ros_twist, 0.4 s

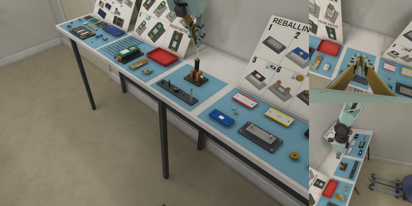R 1016 180 200, 41 7 -91, 18 -98 0, 5. Base. Camera 338 -377 640, 46 59 -66, 75 -66 -6

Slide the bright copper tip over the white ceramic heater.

twist: {linear: {x: 0.000, y: 0.000, z: -0.012}, angular: {x: 0.00, y: 0.00, z: 0.00}}
gripper: {position: 0.000}
cmd_vel: {linear: {x: 0.000, y: 0.000}, angular: {z: 0.000}}
